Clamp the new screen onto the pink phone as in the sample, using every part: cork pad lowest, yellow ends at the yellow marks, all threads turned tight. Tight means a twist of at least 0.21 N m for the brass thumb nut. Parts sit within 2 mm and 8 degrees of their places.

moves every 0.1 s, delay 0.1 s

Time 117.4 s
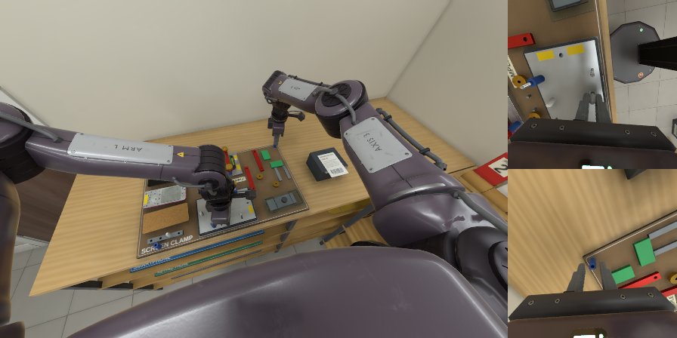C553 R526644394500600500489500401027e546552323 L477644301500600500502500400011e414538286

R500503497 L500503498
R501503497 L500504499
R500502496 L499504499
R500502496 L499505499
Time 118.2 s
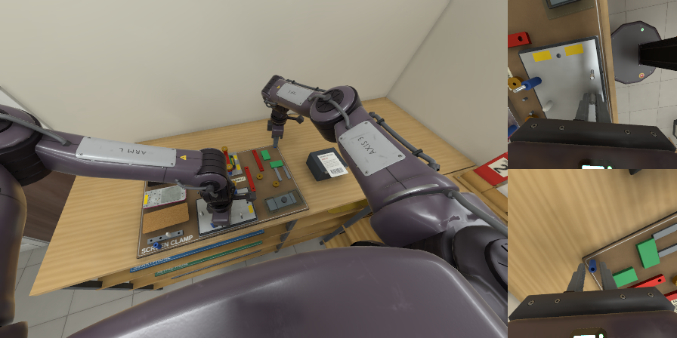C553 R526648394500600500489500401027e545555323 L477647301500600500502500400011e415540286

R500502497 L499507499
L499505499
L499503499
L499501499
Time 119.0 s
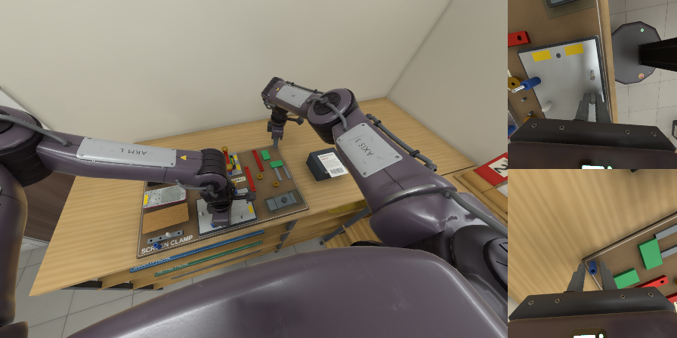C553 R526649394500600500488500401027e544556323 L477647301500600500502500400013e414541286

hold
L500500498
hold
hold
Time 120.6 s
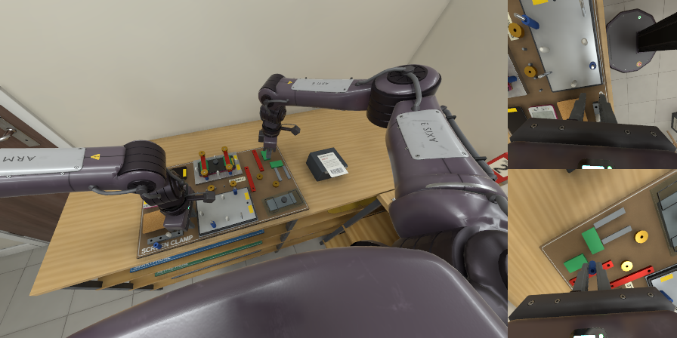C553 R513636361500600501488501401013e571541321 L444635292500600500502500400024e386532262

R474484433e499481497 L453518485e471516461
R474488433e492483499 L467513489e480519470
R475492433e486489501 L482507494
R476495434e480496503 L493503498
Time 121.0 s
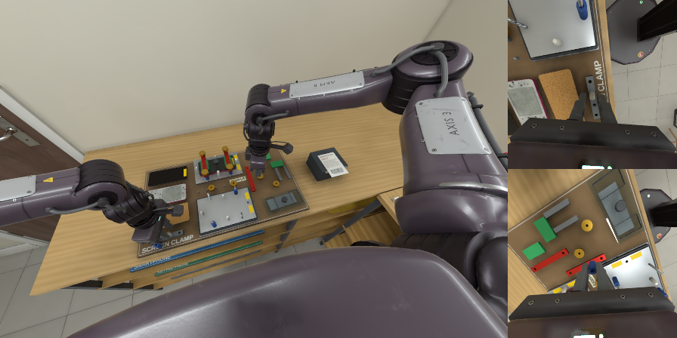C553 R502630333500600501488501401013e570534321 L429641288501600500502500400024e377538248

R475498436e471491503 L499500500
R478500441e468490502
R482500450
R488501464
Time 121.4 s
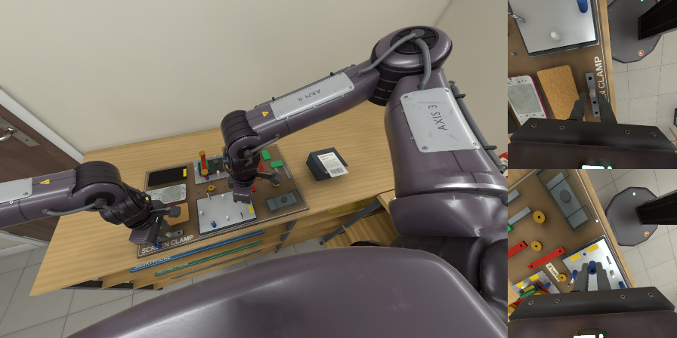C553 R491630306500600500488500401013e558531322 L429641288500600500502500400024e377538248

R494503480
R498503492
hold
R501500499
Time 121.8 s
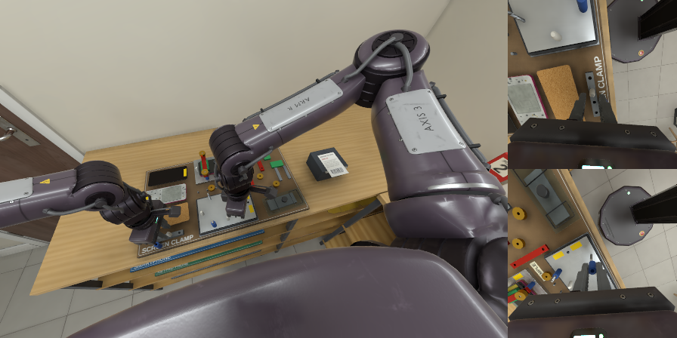C553 R490631302500600500488500401013e554532322 L429641288500600500502500400024e377538248

hold
hold
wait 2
R502500502 L502500500
R502500503
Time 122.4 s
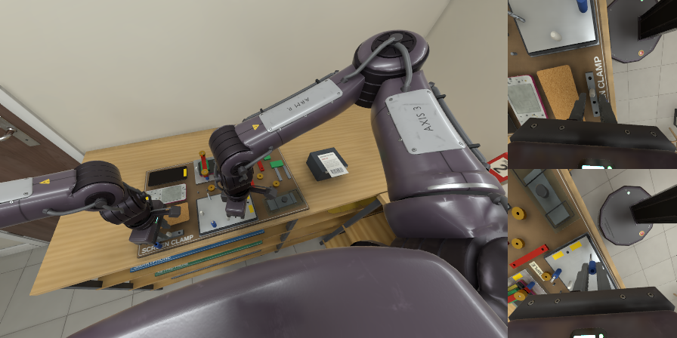C553 R490631303500600500488500401013e555532322 L429642288500600500502500400024e377538248

L502499500
hold
hold
hold
R501500499 L501501499
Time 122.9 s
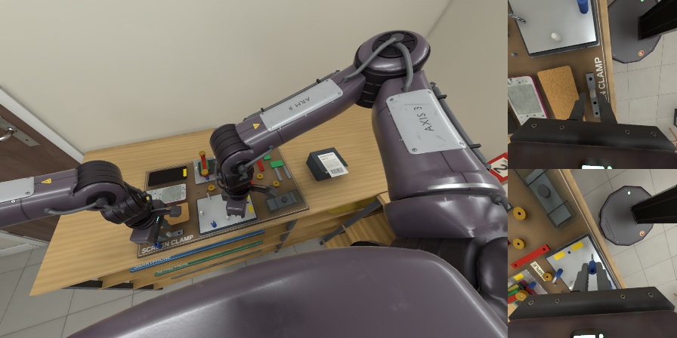C553 R490631303500600500488500401013e555532322 L429642288500600500502500400024e377538248

R502501499 L501503499
R502502499 L501503499
R501503499
R501504499 L501500499
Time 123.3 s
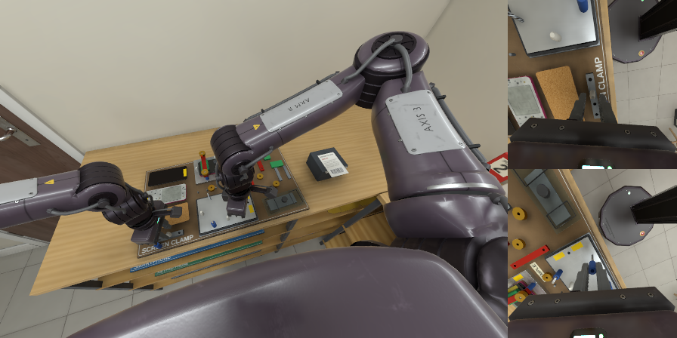C553 R490632303500600500488500401013e555533322 L429643288500600500502500400024e377539249

R501504499 L501501499
R501504499 L501501499
R501504499 L501501499
R501504499 L501501499
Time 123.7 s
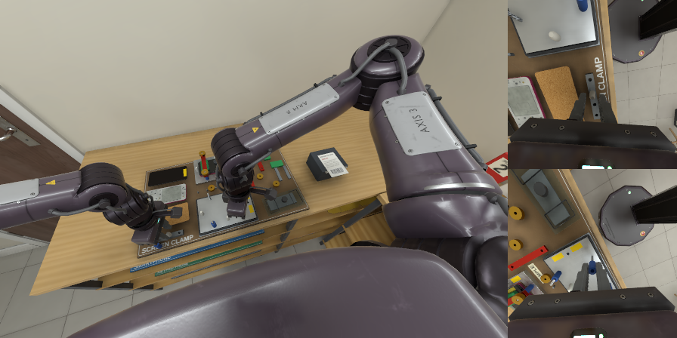C553 R490634303500600500488500401013e554534323 L429644288500600500502500400024e377539249

R501504499
R502503500 L501501499
R502503500
R501503500 L501501500
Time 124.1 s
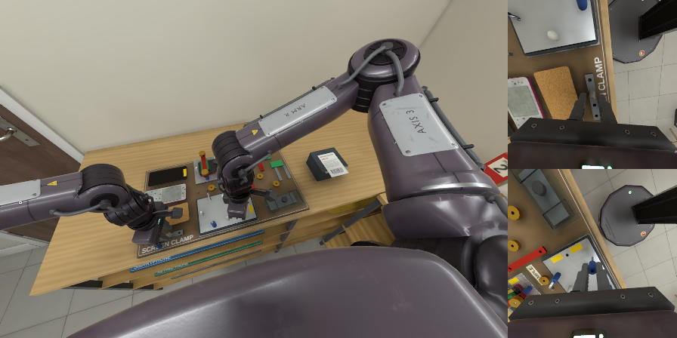C553 R490636303500600500488500401013e554535323 L429644288500600500502500400024e377540249

R499501499 L501501500
R500501498
R502501498 L501501499e500505501
R503500499 L501501499e500508501
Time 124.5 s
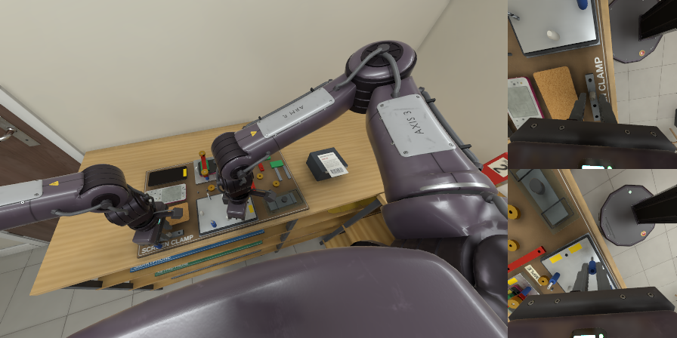C553 R490637303500600500488500401013e554536323 L429645288500600500502500400024e377541249

R501499501 L501501499e499506500
R500500500 Le500506500
R500500498 L501500500500500500500
R501501498 L501501499
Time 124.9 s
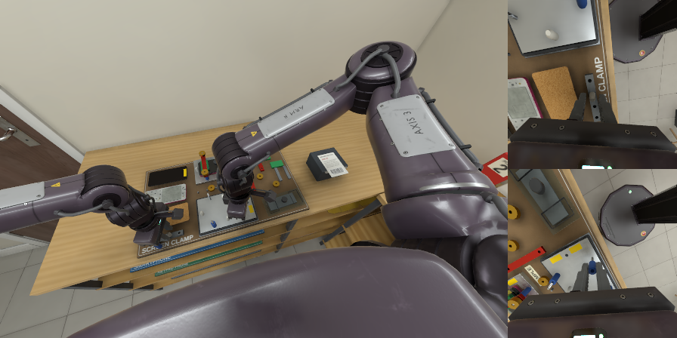C553 R490636303500600500488500401013e553536323 L429645288500600500502500400024e377543248

R502503499
R502505499 L501501499
R501504500 L501501500
R501504500 L501501499
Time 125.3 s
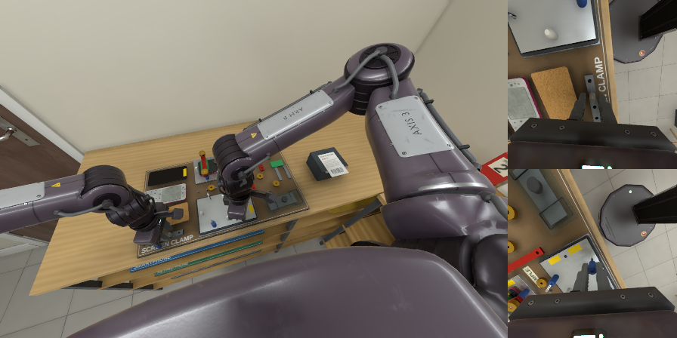C553 R490638303500600500488500401013e553537323 L429646288500600500502500400024e377543249

R501505499 L501501499
R501505499
R501505499 L501501499
R501504499
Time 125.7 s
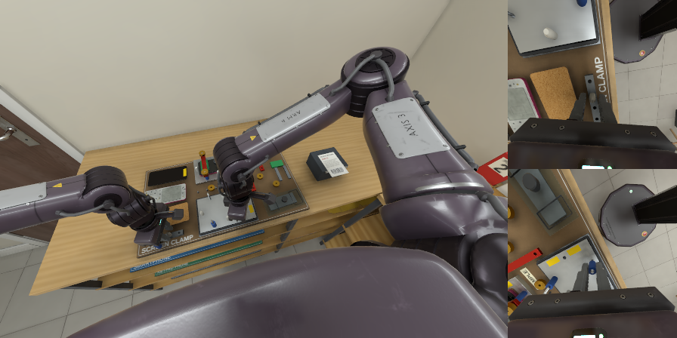C553 R490641303500600500488500401013e553538323 L429647288500600500502500400024e377543249

R501504499 L501501499
R501504500e497500500
R501505500 L502501500
R501505499
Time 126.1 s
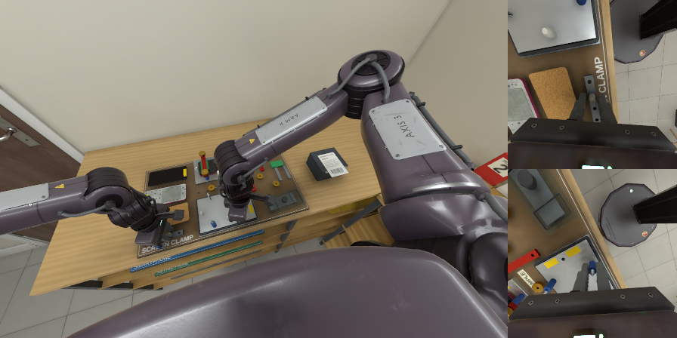C553 R490643303500600500488500401013e552539324 L429648288500600500502500400024e377544249

R502505499 L501501499
hold
R501500499
R501500499501500500511 L501499499500500500476
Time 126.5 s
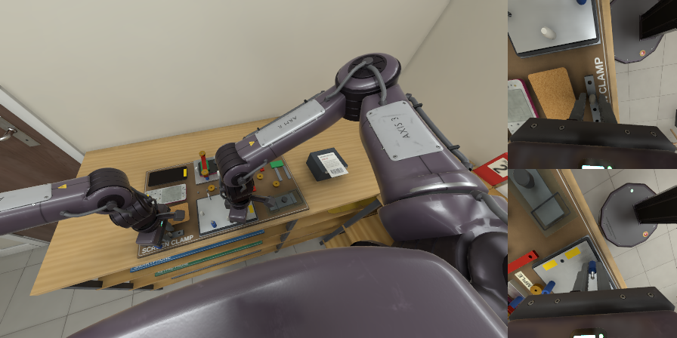C553 R490645303500600500488500401013e552540324 L429648288500600500502500400024e377544249

hold
hold
hold
hold
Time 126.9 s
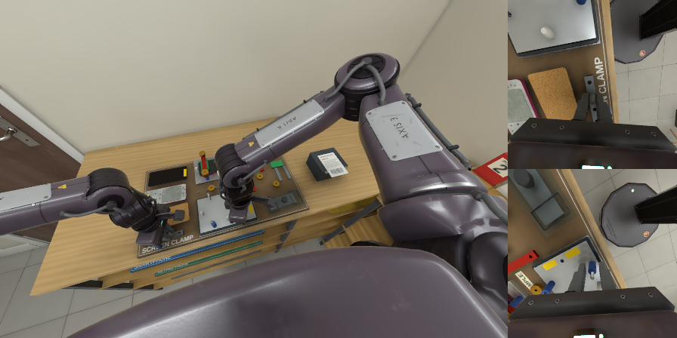C553 R490645303500600501488501401024e551540324 L429648288500600500502500400011e377544249

hold
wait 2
R501495499 L501494499
R501488499 L502487500
R501478499 L505479501
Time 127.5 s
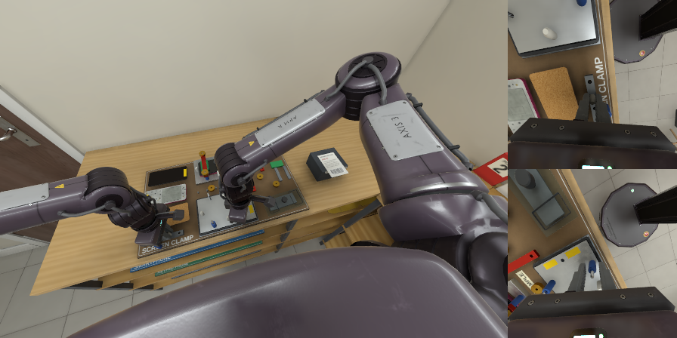C553 R490643303500600501488501401024e552539323 L429646288500600500502500400011e377543248

R503472500 L510475503
R510478503500499500500 L523482509
R519488507500497500510 L538492516
R534497514499495500500e536493495 L553498524e536497555
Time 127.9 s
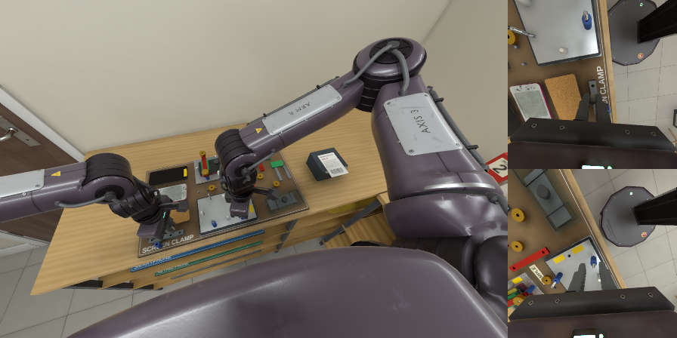C553 R494633305500600501491501400024e559534323 L439638293500600500502500400011e382540258

R548504520499494500500e549496491 L563499528e546498558
R557511523500493501500e557503487 L567499529e553502552
R559515523500492500500e557507483 L567499528
R551516520501493500500e547510482 L565501527
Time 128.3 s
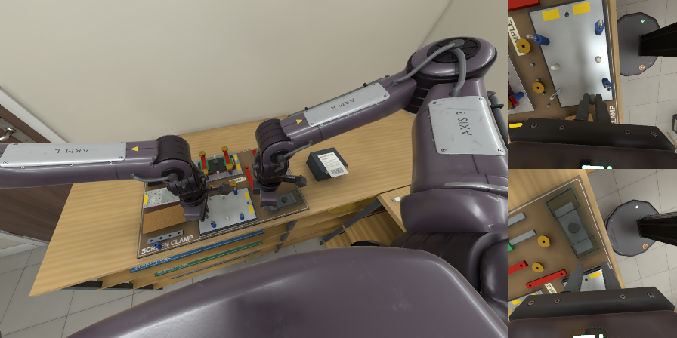C553 R517638314499600500501500400034e582534316 L467638305500600500502500400011e404540280

R539515515501495500500e537517484 L562505526
R523510509500497499500e524516490 L553509523
R511505504500498499500e508508496 L542512519
R503501501 L525510512
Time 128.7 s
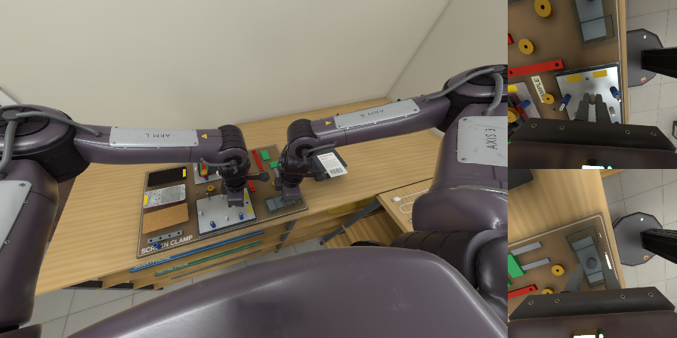C553 R529643319500600500507500400034e593540311 L492643317500600499502499400011e427544291

L511506505
L503502501
hold
hold
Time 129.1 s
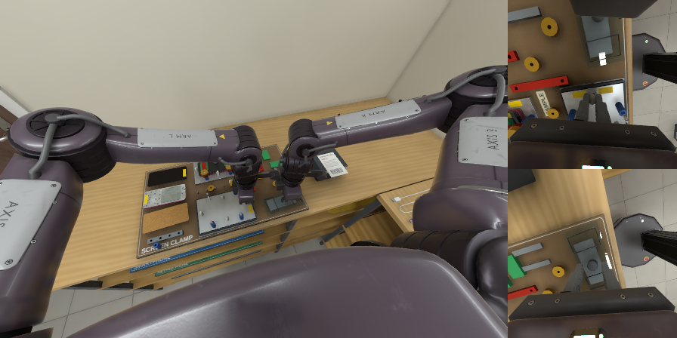C553 R529643319500600500507500400034e594540311 L494644318500600500502500400011e431546292

hold
hold
hold
R497499498 L497500498
hold
